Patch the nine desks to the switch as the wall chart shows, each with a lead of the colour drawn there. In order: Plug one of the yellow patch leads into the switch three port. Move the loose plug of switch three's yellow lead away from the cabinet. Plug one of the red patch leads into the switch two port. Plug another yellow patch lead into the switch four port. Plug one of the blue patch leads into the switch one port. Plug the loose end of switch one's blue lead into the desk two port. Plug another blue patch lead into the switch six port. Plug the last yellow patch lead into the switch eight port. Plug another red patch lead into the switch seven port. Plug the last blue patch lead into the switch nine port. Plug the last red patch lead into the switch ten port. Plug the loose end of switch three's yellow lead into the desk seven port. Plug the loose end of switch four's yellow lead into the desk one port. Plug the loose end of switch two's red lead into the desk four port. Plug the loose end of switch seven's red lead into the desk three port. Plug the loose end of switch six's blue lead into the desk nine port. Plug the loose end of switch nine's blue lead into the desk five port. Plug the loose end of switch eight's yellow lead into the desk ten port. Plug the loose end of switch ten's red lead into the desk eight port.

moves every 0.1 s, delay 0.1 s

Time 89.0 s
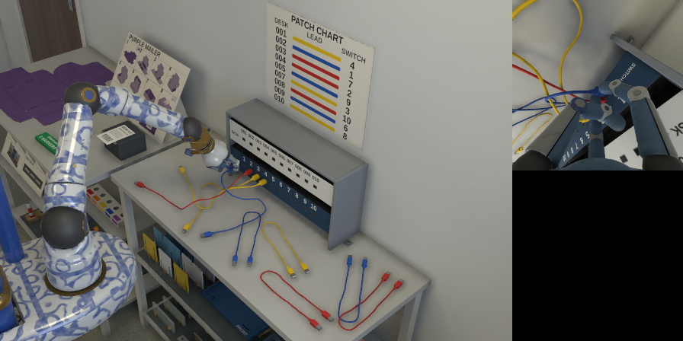C537 R482799657543583536563444554020t500528602i512503643m488503643e389706606

hold
hold
hold
R503501502501500499500
R505501504
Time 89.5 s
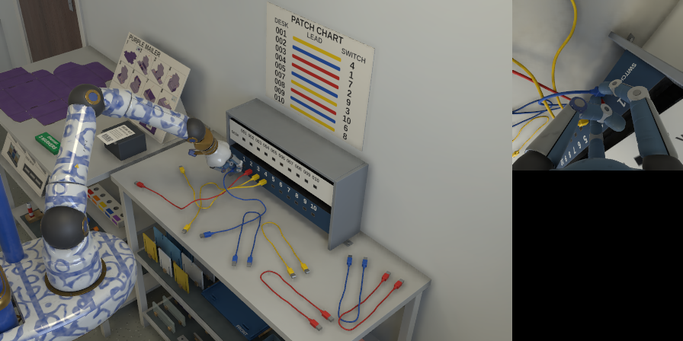C537 R484800658543583536563444554020t500528602i512503643m488503643e391708608

R505501505t500500501
R505500504
R506499504
R506499505t500500498
hold
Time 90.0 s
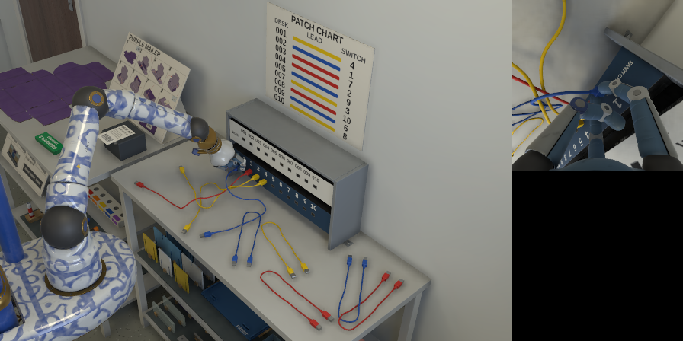C537 R487800660544582537562443554020t500528603i512503643m488503643e393710610

R502500502
hold
hold
R501502501502500498500
R501503501503500495500
R503502502503500495500
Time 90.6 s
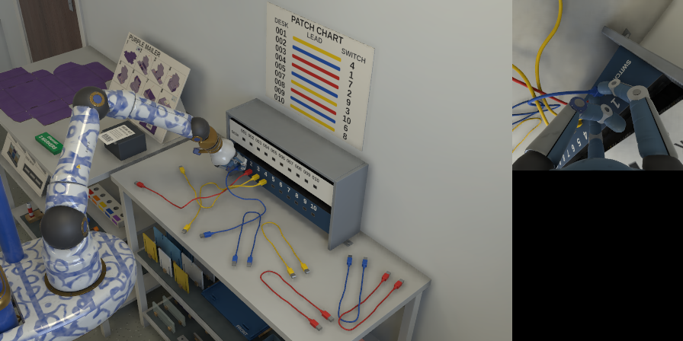C537 R487800661544581538562442553019t500528600i512502642m488501643e393711610

R504501503502500496500
R504501503
hold
hold
R502501502i487498497m514499496
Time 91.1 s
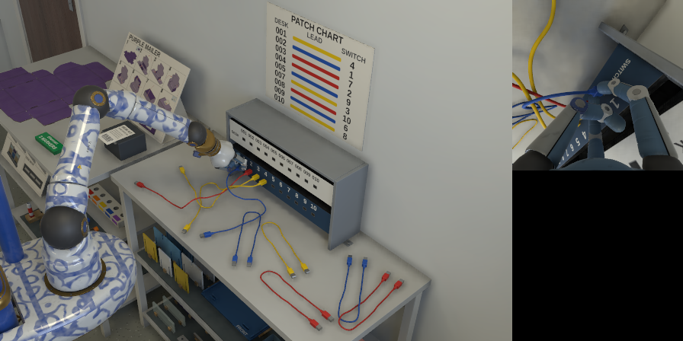C537 R488801662549577540558437551019t500528601i512501642m488500642e394709609

Ri482498491m519498489
hold
Rt500500501m519500489
Rm518501490
Rt500500502m518501491
hold
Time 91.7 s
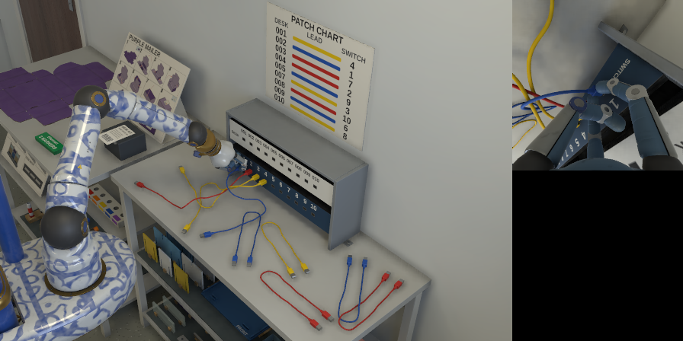C537 R488801662549577540558437551019t500528601i512499642m488498641e394710609

hold
hold
hold
R503501503502500498500
R505502505504500495500
R506503505507500493500
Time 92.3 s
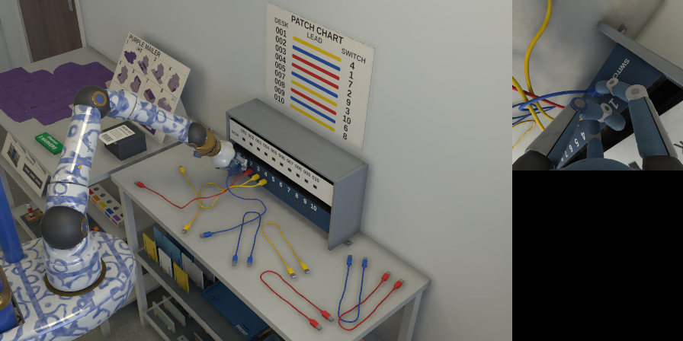C537 R489801663551575542557434550020t500528603i512498641m488497641e395709609

R508503505508500491500
R510502507505500493500
R511501509502500496500
R510502507
R505501504
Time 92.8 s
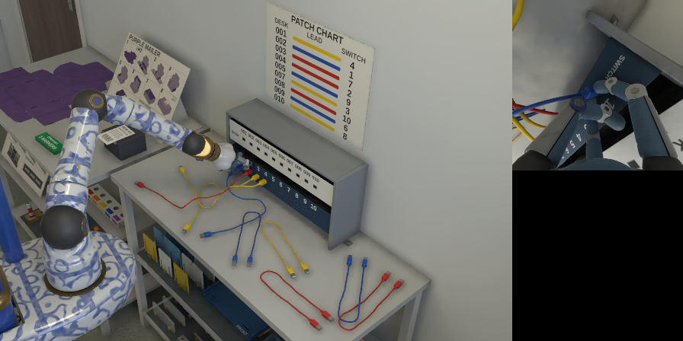C537 R492800665558566548549425544021t500528603i512495639m488494639e392714612

R502503501
R498503498
R495504496
R494503495
hold
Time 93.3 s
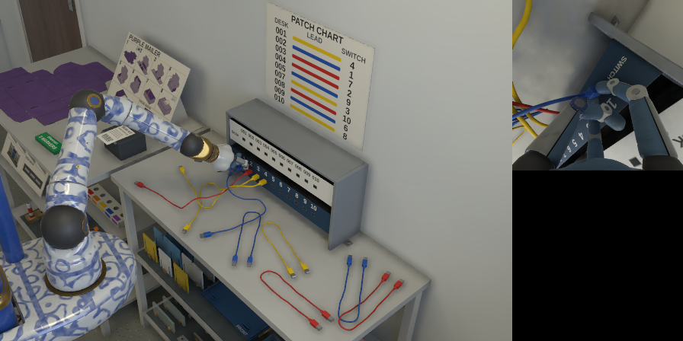C537 R490801664558566548549425544019t500528603i512500642m488499642e390714612

R498501498
hold
hold
Ri501502499m500502498
Ri508504499m492504499
Rt500500498i508504499m492504499
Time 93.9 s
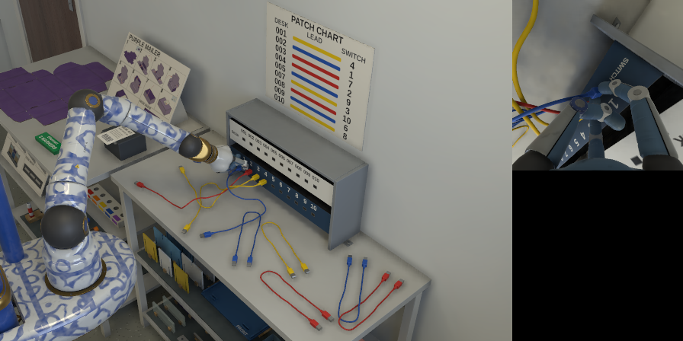C537 R490801663558566548549425544021t500528603i513504643m487503642e389714613

Ri508504498m492504498
Ri502503502m497504502
Ri497501503m502502503
Ri493499502m507500502
Rt500500501i495500503m506500503
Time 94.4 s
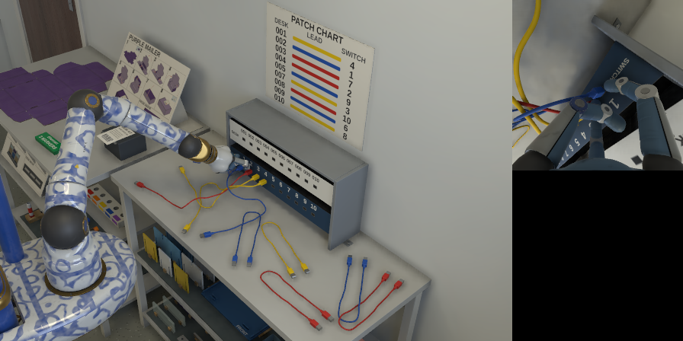C537 R489801663558566548549425544031t500528601i519508644m480508644e388714613

Rm503501502
Rt500500501m501501502
Rt500500501
Ri500501502m500501502
Ri499502502
R499501499500500501500i500503502m500502502
R497501498499500503500i500504501m500502502
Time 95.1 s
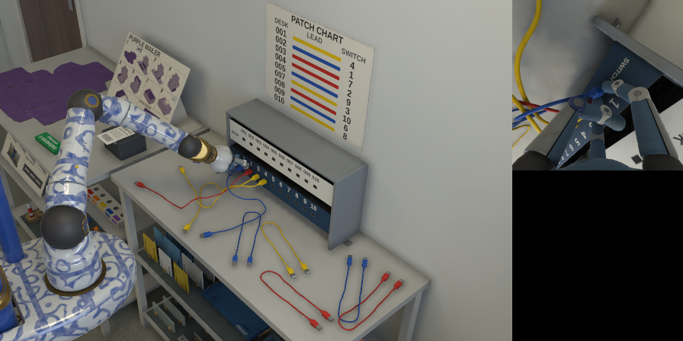C537 R489801663558566548549425544025t500528602i515508647m485508647e388714613

R495501496497500504500
R493500495496500505500i501500499m500499499
R492499494497500505500i500498499
R494499495498500504500m501498497
hold
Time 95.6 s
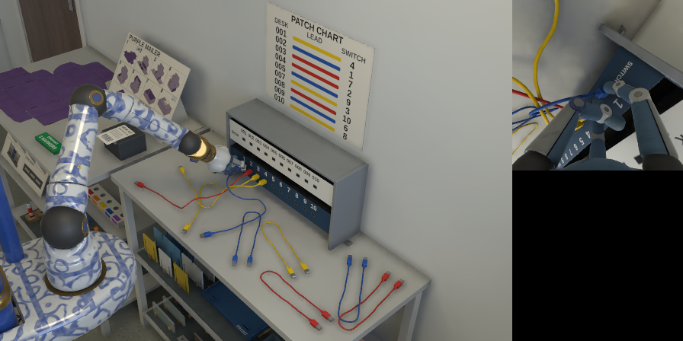C537 R486801661553572545554430547027t500528602i515510647m484509648e393707607

hold
R497500499499500502500
R496499498498500503500m501500500
R497498498
Rm500500501
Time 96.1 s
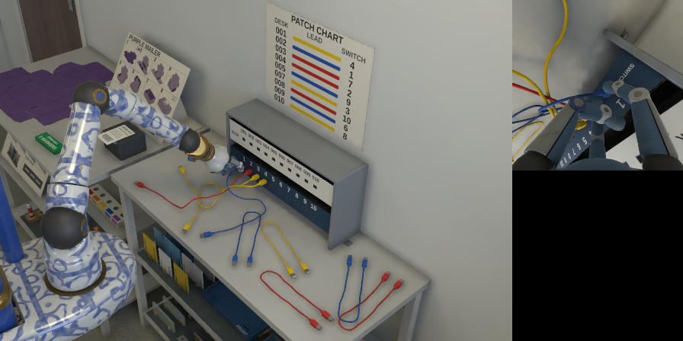C537 R484802659550575543557433548026t500528603i515509647m485508646e396703604

hold
hold
Ri492495500m510495499
Ri488492496m512493496
Rm511494496
Ri492495495m515492492
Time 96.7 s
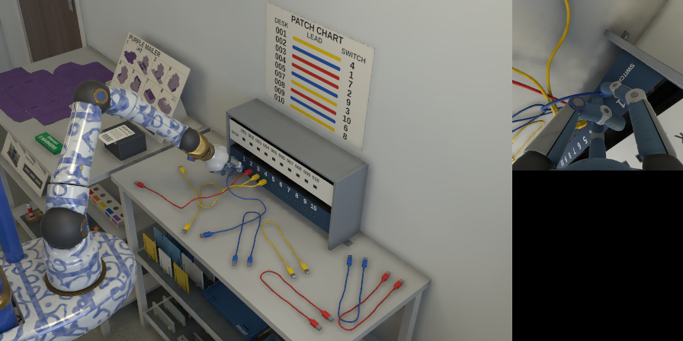C537 R484801659550575543557434549019t500528602i509506647m489506647e397703603

Ri487493492
Ri484491489
Ri483492489
Rt500500498i483493488
Ri482494488
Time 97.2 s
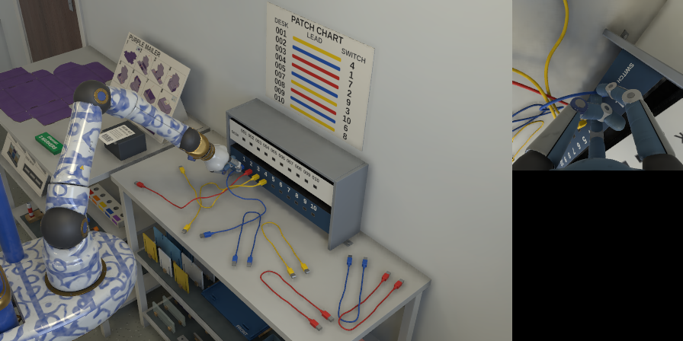C537 R484801659550575543557434549014t500528601i507503645m491503646e397703603

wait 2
R501501500501500498500
R503500501502500497500
R505500502503500496500
R506500502504500495500
R507500503504501495500t500500502i494502499
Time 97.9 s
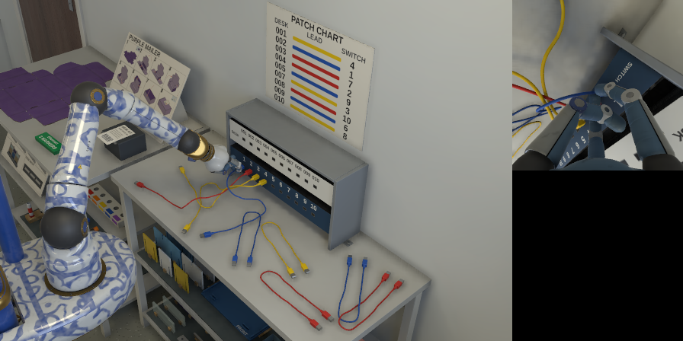C537 R485801660553572545555430547014t500528601i507499644m490499645e393706606

R507500505504501495500i490506498
R508501505504500495500t500500499i487509497
R509501507504500494500i485508496
R510501508505500494500i484507496
R511501508505500495500i484507497
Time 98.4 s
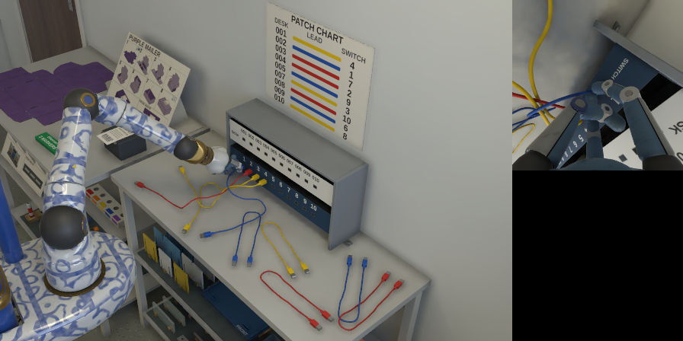C537 R487800661559564550548423541017t500528601i508494642m491493642e386714613

R510502507503500496500
R509503505
R505504502
R501504499
R498505496
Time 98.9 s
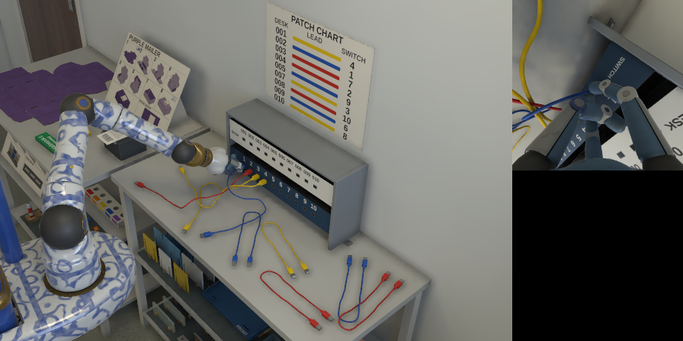C537 R487800662561559553545419538019t500528600i507492642m490491642e382719615

R497504495
R498503496
Ri493505496
Ri492507496
Ri491509495
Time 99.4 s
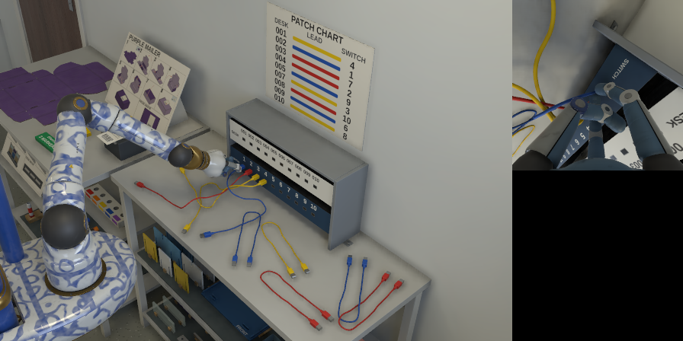C537 R485801660562558553544419538014t500528600i507501646m491500646e380720616

Rt500500501i505510500m495503500
Ri506508499m491503499
Rt500500502i508504499m491503499
Ri511501499m491503499
Ri515499501m493504501
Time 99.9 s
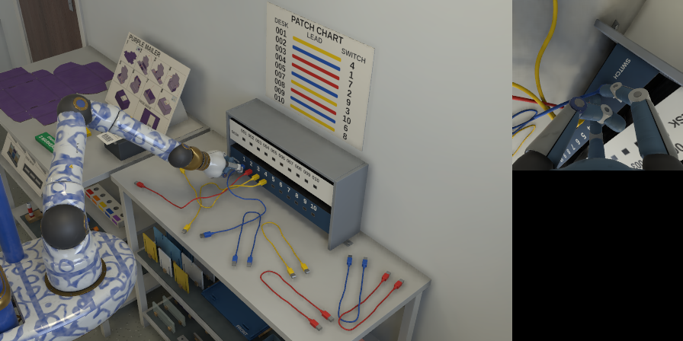C537 R486801660562558553544419538022t500528601i510508643m485503645e379720616

Ri511501503m497504501
Rt500500499i502502504m500504502
Rt500500498i497503503
Ri495502501m501502501
hold
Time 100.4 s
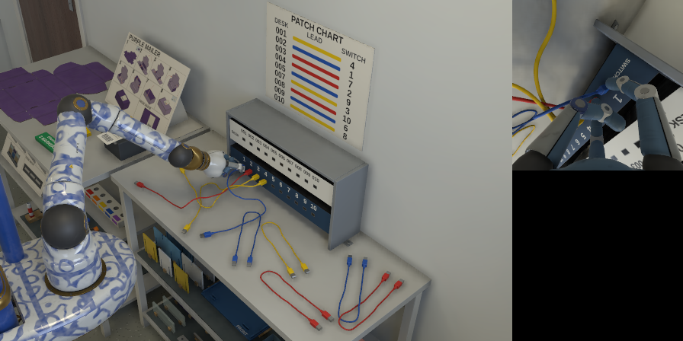C537 R486801660562558553544419538033t500528601i522510646m481509646e379720616

Ri498500500m501501500
Rt500500501
Rt500500502
R499499499
R494492495
R487483492
R476477494
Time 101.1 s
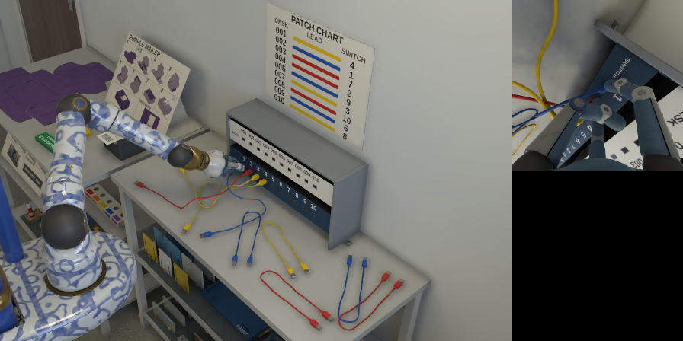C537 R485800659562558553544419538031t500528602i518510646m482510646e379719615

R466476501
R462481511
R462488519e472489485
R469494519e478496490
R478496515e485497493
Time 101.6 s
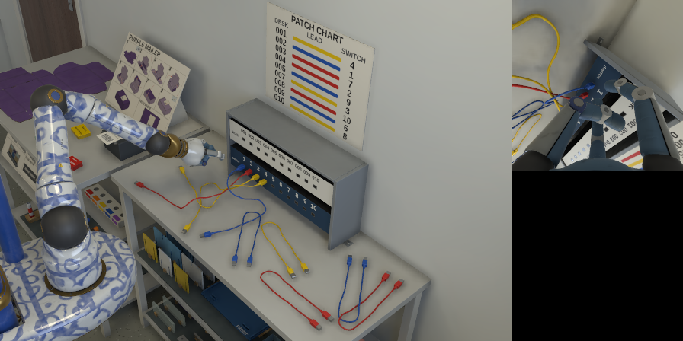C537 R468789662562558553544419538031t500528602i518510646m482510646e365708605

R488498508e493498497
Re498500499
hold
hold
B500499500
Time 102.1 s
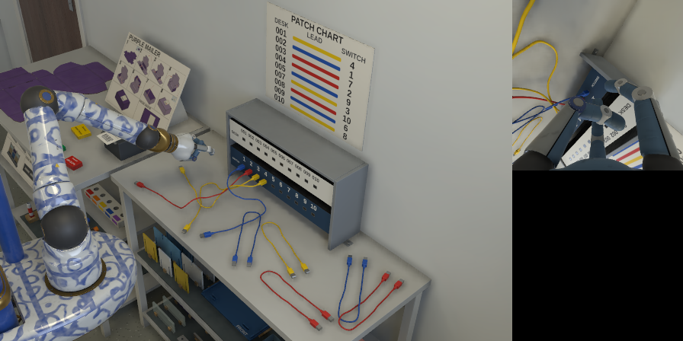C537 R461789666562558553544419538031t500528602i518510646m482510646e361707604

B501493500
B502481500
B504467500
B506455500
B507446500
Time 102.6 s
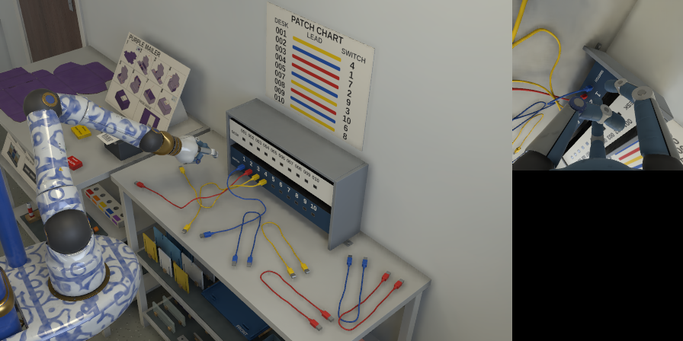C537 R466788660562558553544419538031t500528602i518510646m482510646e366707598

B507441500
B507439500
B507442500
B507447500
B506456500
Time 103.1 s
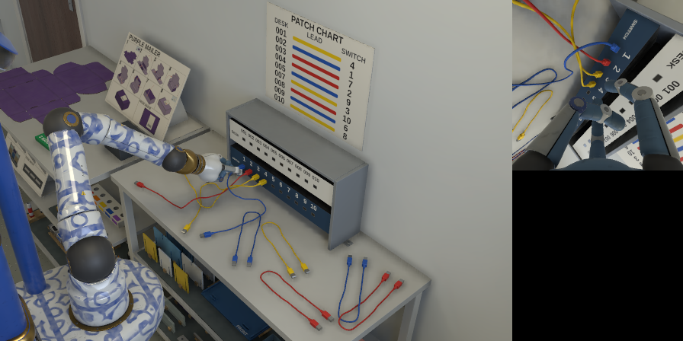C537 R486788635562558553544419538031t500528602i518510646m482510646e386707574

B504468500
B502481500
hold
hold
hold
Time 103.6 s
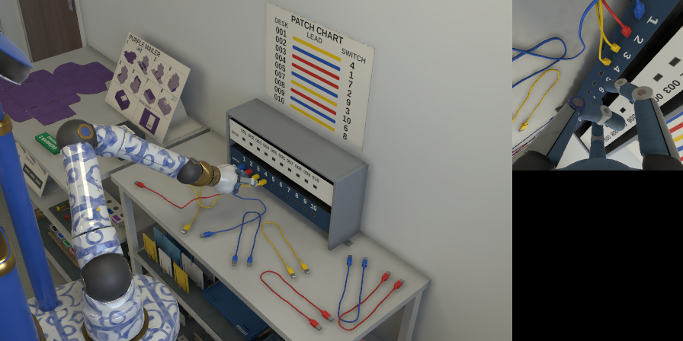C537 R496788624562558553544419538031t500528602i518510646m482510646e396707562

hold
hold
hold
R497502497500494500500
R495504494499488501500
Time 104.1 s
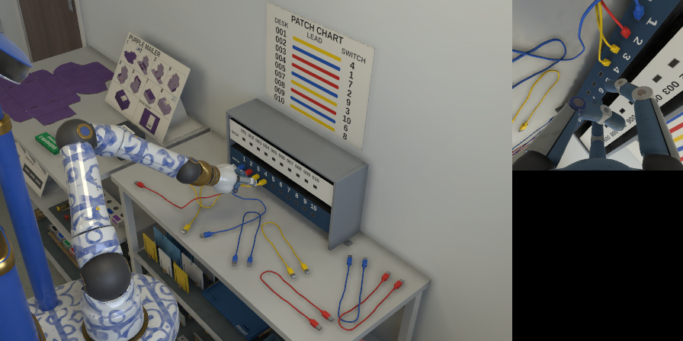C537 R496788624562558553544419538031t500528602i518510646m482510646e395707562

R493507491498482501500
R490508490498477502500
R488510488498473502500e524497504
R487511487498470502500e529500507
R487511488498469501500e534502508
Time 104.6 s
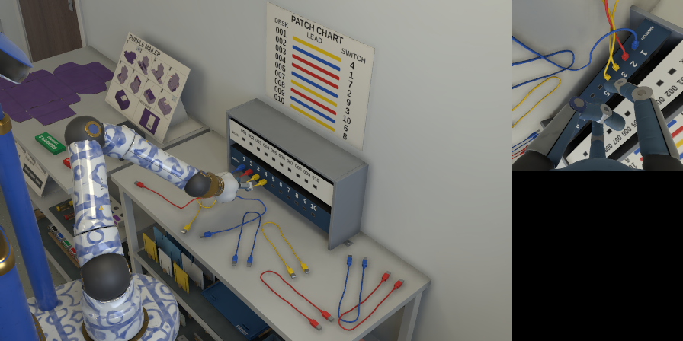C537 R490792620539561569529421553031t500528602i518510646m482510646e402705563

R488510488497468501500e537504508
R490509489497468501500e537508509
R492508491497468501500e537511509
R493507493497469501500e535514508
R495506494497469500500e533516508
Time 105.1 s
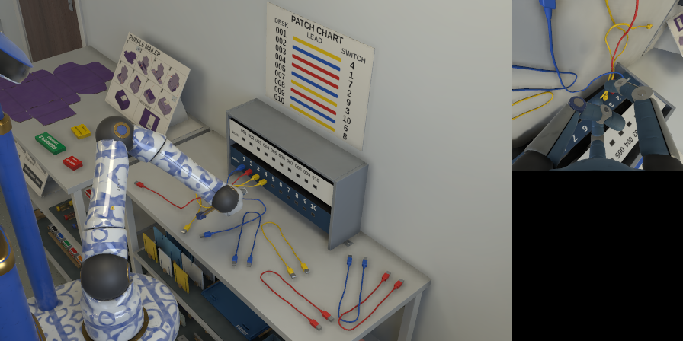C537 R483797615496565576495424564031t500528602i518510646m482510646e420708567

R495505495497468499500e531517507
R496505496497468499500e528518507
R496505496497469499500e525519506
R495505496497469499500e522519506
R495505497498469498500e518519505
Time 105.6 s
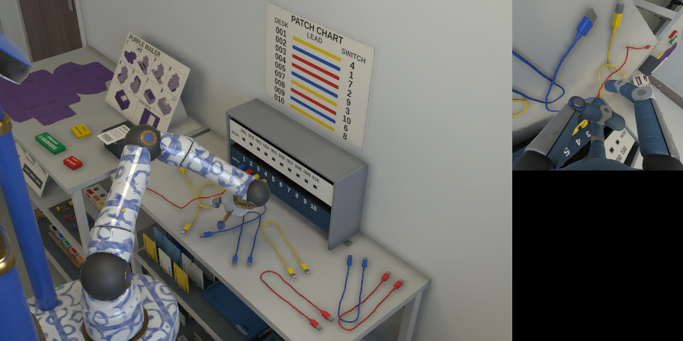C537 R479800611457569558459427555031t500528602i518510646m482510646e435717571

R494505497499469498500
R494505497499469498500e517511500
R494504497498470498500e518505497
R494504497499470497500e515505497
R493504497499469497500e509510501
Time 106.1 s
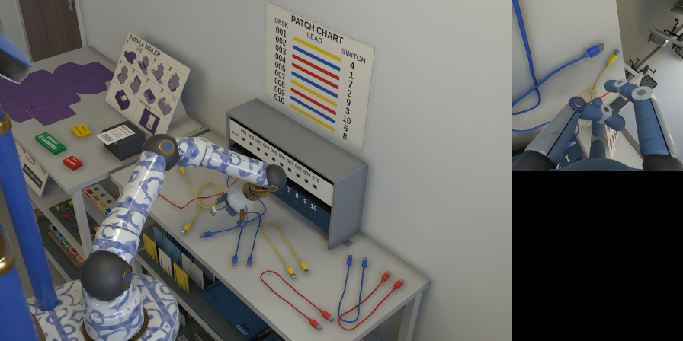C537 R475803608435572524432431525031t500528602i518510646m482510646e445724572

R493504498500469497500e507509501
R493505498500470497500e503510503
R494507497500473497500
R494510498500477498500
R495515499500485499500
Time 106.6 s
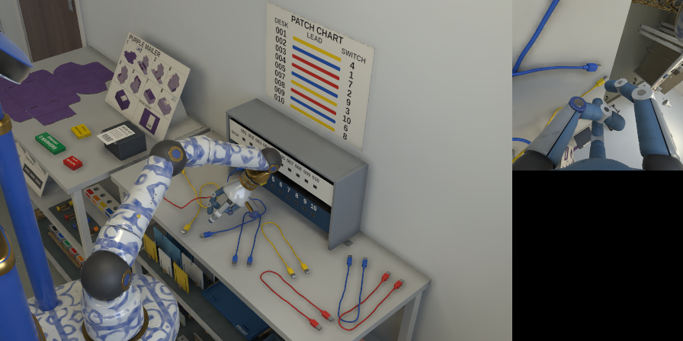C537 R471806606436576487426435485031t500528602i518510646m482510646e447730573

R498518499500492499500
R499513499
hold
hold
hold
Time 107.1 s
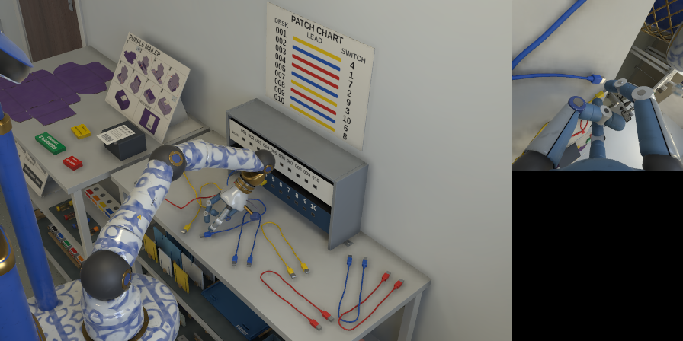C537 R470813605440576477428436473031t500528602i518510646m482510646e446735575

R500504498
R499509496
R498513496
R499514497
R500512498
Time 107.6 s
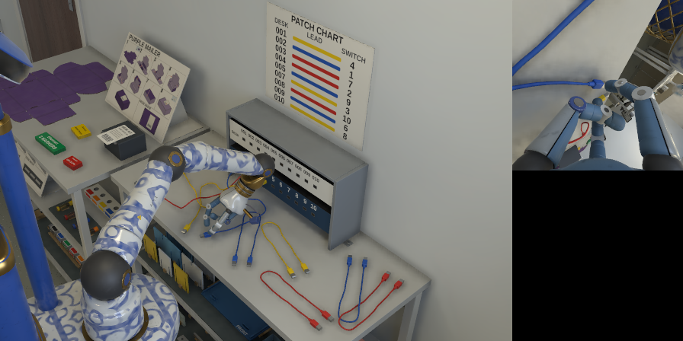C537 R470816604440576478428436474031t500528602i518510646m482510646e446735576

R500508499
hold
hold
hold
hold
Ri494497501m506497501
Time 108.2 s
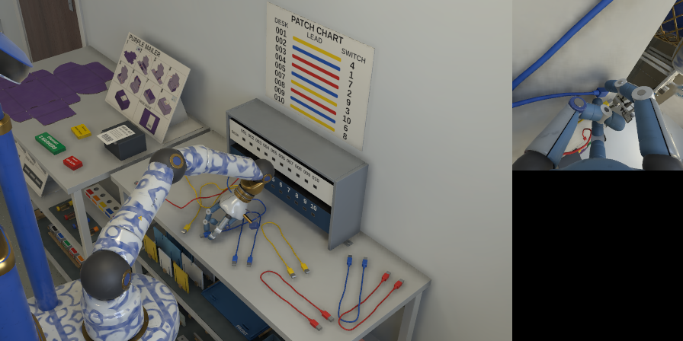C537 R470820603440577478428436474031t500528602i518510646m482510646e446737576

Ri487493493m513493493
Ri487493493m513493493
Ri487493492m513493492
Ri486495492m514495492
Ri485498492m515497492
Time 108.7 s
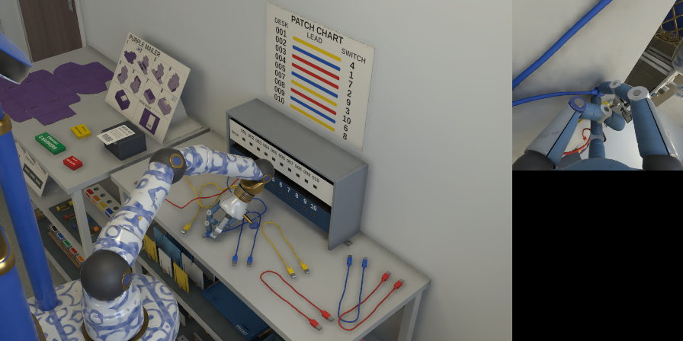C537 R470820603440577478428436474021t500528602i513504644m487504644e446737576

hold
Rt500499498
Rt500499497
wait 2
R500489500500501500500
R500478501500503500500
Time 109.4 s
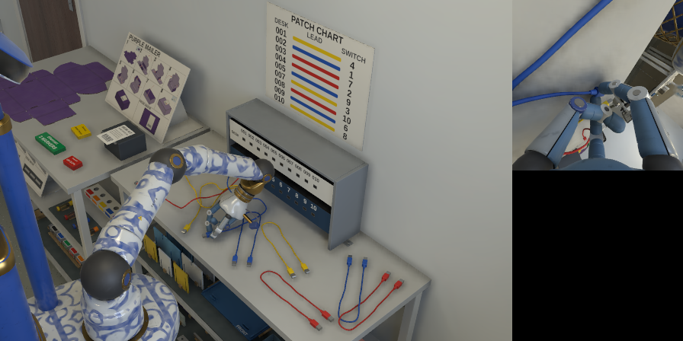C537 R470820603440577478428436474019t500527599i512503643m488503643e446737576

R502471504500510500500
R504470508501518500500
R505475510501525501500
R504481512500528501500
R505484513500530501500
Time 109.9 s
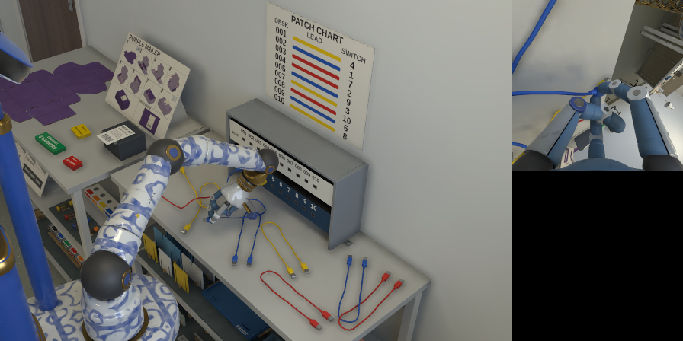C537 R471806607436577494424436492019t500527599i512503643m488503643e446727573

R505484513500530500500
R505484513500530500500
R504484514500530500500e484479493
R503484513501530500500e481479493
R503484513501530500500e479478492
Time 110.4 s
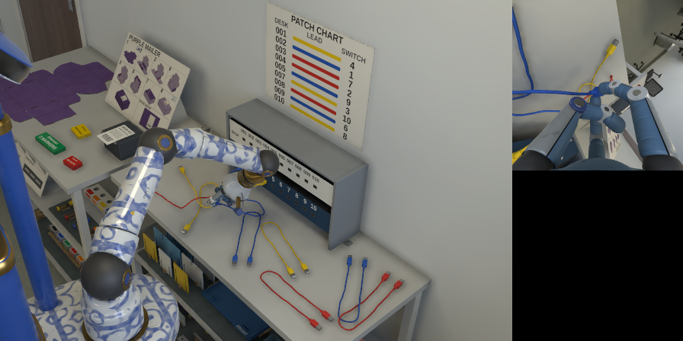C537 R473798615442577528431436534019t500527599i512503643m488503643e441716569

R504484513500530500500
R503485514500530500500
R503485514500530500500
R503484514500530500500
R503484514501529500500e469485490
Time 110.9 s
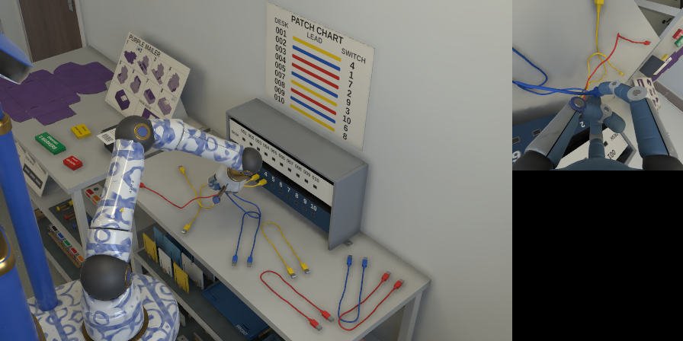C537 R476790624466576555460436565019t500527599i512503643m488503643e429704563

R503484514501529500500
R502484515500530500500
R502484515500530499500
R502484515500530499500
R502484516500530500500e465503498
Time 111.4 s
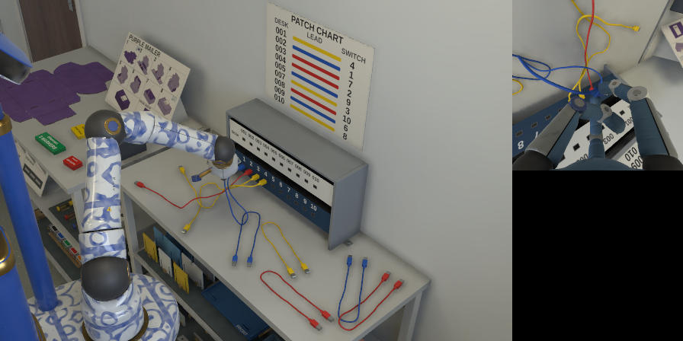C537 R478781632500576565500435576019t500527599i512503643m488503643e413698558

R503484517500530500500e464511504
R503485517500530499500e464519509
R503485518501530499500e465529514
R504486520501529499500
R511492522501525499500
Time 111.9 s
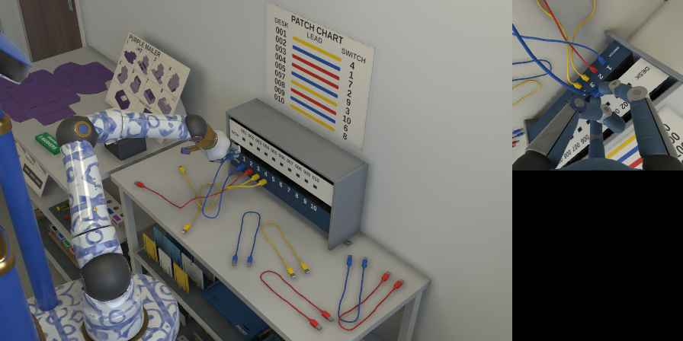C537 R481773640534577554541436565019t500527599i512503643m488503643e395705561

R517500524501520500500
R518508520501512500500
R516510514
R509506507
hold
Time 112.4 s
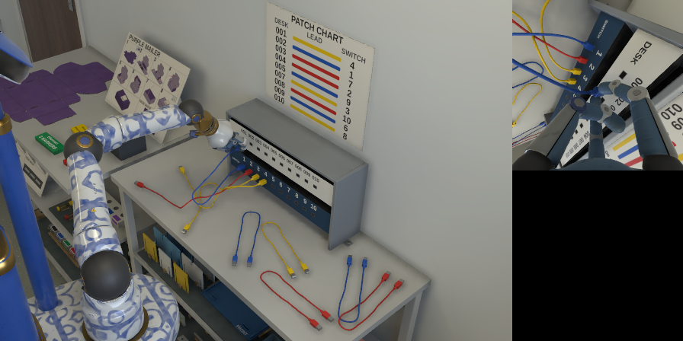C537 R489774650550576541558435550019t500527599i512503643m488503643e396723572

R500500500
hold
Rt500501503
R502499501
R505499503499501500500t500501500
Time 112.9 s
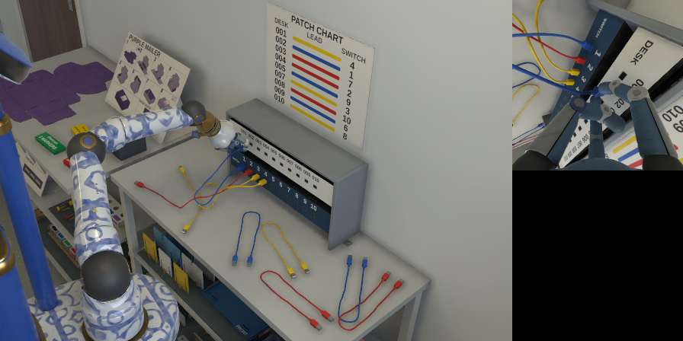C537 R490774651550576542558435550019t500527600i512503643m488503643e396723573

R506500505t500500498
R506500504
R506500504e505507504
R506500505e506510506
R505500505e505508504
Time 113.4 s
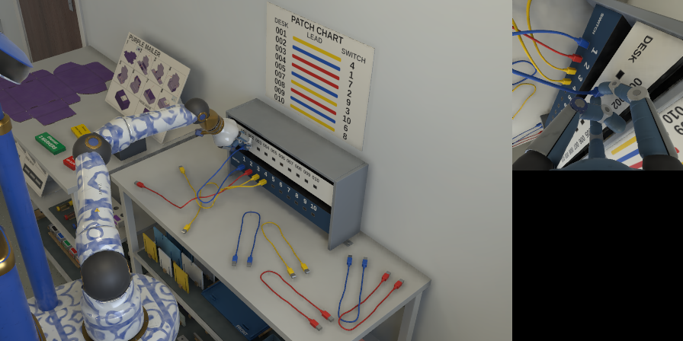C537 R493774653550576541558435550020t500528600i512503643m488503643e400726575

Re502504502
hold
hold
hold
hold
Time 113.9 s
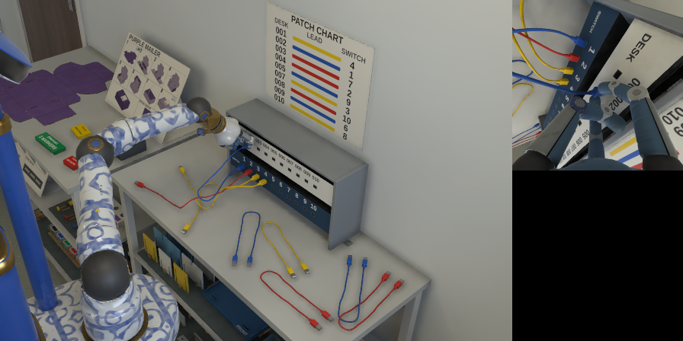C537 R494774654550576541558435550019t500528600i512502642m488502643e401728576

hold
Ri483496490m517496490
Rm518496490
Rt500500501
Rt500500502i483497491
Ri483498491
Rt500500502
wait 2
